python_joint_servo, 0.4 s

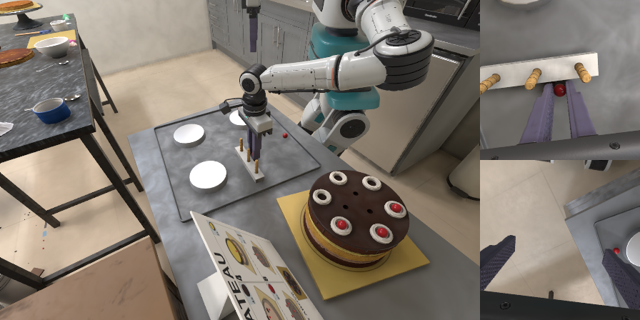R joints 95 16 -79 105 -82 100 -90, 372 -15 218, 0 0 -100, 0 100 0, 128. L joints 45 86 -63 111 -99 74 56, 354 437 22, 0 -1 -100, 50 -87 1, 18. Torso joints 355. Base. Camera 332 985 545, 9 -70 -71, -100 -8 -5
right.servo_j([1.659, 0.286, -1.384, 1.832, -1.432, 1.753, -1.575])
right.gripper.move(0.128)
left.servo_j([0.777, 1.494, -1.099, 1.941, -1.735, 1.284, 0.977])
left.gripper.move(0.018)
torso.move(0.355)
base.move(0.000, 0.000, 0.000)

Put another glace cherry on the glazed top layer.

left.servo_j([0.810, 1.517, -1.063, 1.964, -1.697, 1.345, 0.972])
left.gripper.move(0.017)
